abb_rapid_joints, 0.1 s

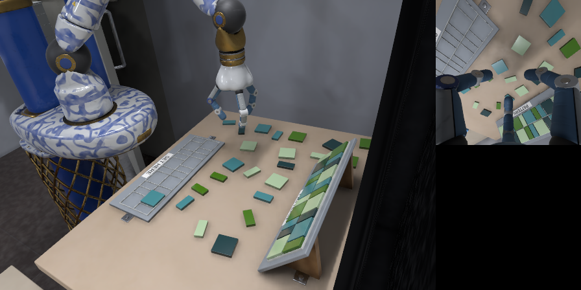R joints -45 34 -37 104 26 51 -19, 496 130 134, 0 0 -100, 97 25 -1, 61, tips 0 -38 140, 33 19 140, -33 19 140. Torso joints 596. Base. Camera 865 -470 523, -50 67 -55, 84 53 -12
MoveAbsJ [-44.9,34.5,-37.0,104.0,26.0,50.6,-19.0], vmax, fine, tool0;
g_MoveTo 60.7;
Set_thumb [0.0,-38.2,139.9];
Set_index [33.4,19.1,140.1];
Set_middle [-33.1,19.4,140.1];
Set_torso [595.5];
Set_base [0.0,0.0,0.0];

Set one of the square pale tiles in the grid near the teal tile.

MoveAbsJ [-42.5,41.0,-34.7,94.9,27.6,53.3,-17.4], vmax, fine, tool0;
g_MoveTo 60.5;
Set_thumb [0.0,-37.7,139.7];
Set_index [33.5,18.8,140.3];
Set_middle [-32.9,19.6,140.7];
Set_base [0.1,-0.1,0.0];
